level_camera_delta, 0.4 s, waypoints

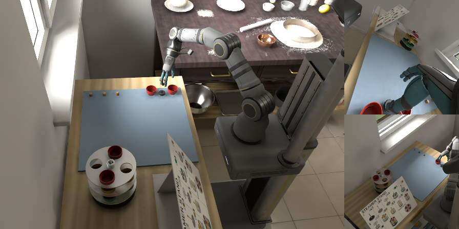R 58 971 1165, 8 100 -5, -51 0 -86, 64, tips 12 1 104, 18 78 105, 3 78 105. Base. Camera 1095, 5 72 69, 100 -8 0

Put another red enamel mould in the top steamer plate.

R518534542501496500500t500501500i500500500m500500500 B500500500
